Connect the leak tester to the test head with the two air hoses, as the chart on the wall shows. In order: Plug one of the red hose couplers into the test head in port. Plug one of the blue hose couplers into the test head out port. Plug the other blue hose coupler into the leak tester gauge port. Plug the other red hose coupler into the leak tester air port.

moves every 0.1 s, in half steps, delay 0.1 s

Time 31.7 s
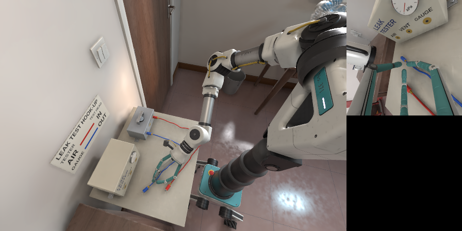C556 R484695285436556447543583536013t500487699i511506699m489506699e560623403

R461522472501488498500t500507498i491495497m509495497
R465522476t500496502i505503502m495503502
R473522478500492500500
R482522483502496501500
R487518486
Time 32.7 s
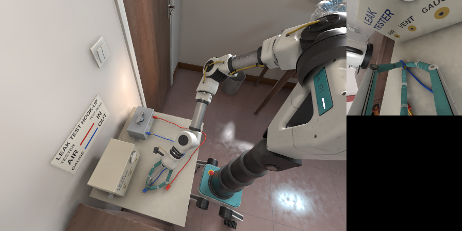C556 R475702279440556443541583539012t500488700i511506699m489506699e554625395

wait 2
Ri492496499m508496499
hold
Ri492496499m508496499
Ri489496497m511496497
Ri487496495m513496495
Ri486498495m514497495
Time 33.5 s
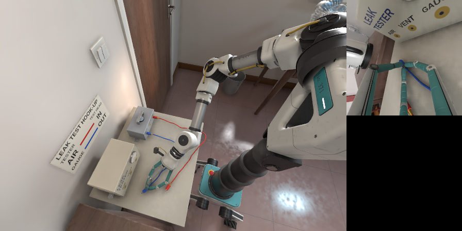C556 R475702279440556443541583539007t500487700i508503700m492503700e555626395

Ri485500495m515499495
Ri484501495m516501495
Ri484501495m516501495
hold
hold
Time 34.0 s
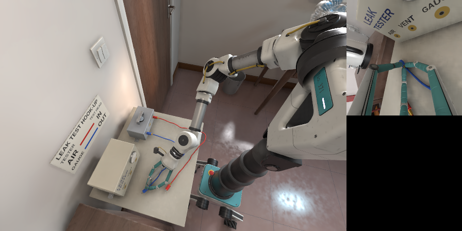C556 R475702279440556443541583539008t500487700i508504700m492504700e555626395

R499488497
R501476498
R501464498500506500500
R503458499500512500500
R504454500500520500500
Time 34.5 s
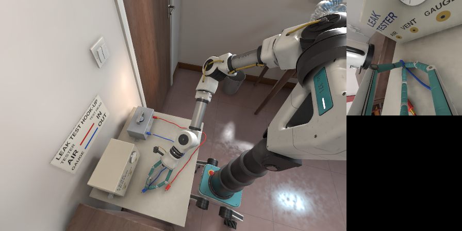C556 R475699279440556443541583538008t500487700i508505700m492505700e553624396

R507454504500526500500
R509456509500532500500
R511460517500536500500
R512466525502540501500
R513474530502544501500
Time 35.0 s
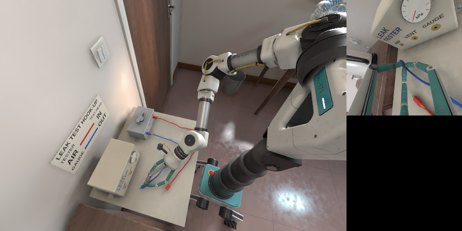C556 R476690281431556454547583530008t500487700i508505700m492505700e553624396

R514480533502546501500
R515486535500548500500
R514492537500548500500
R513498539500550500500
R508502541502550501500
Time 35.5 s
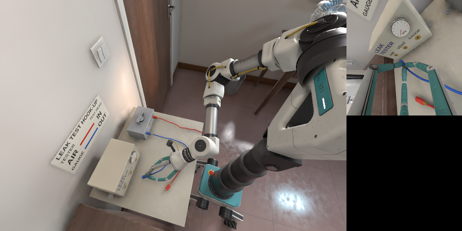C556 R477686291420556480555583513008t500487700i508505700m492505700e560633390

R506506540502550501500e519534453
R499510540502546501500
R492512536500544500500
R481518531500540500500
R475520521500534500500
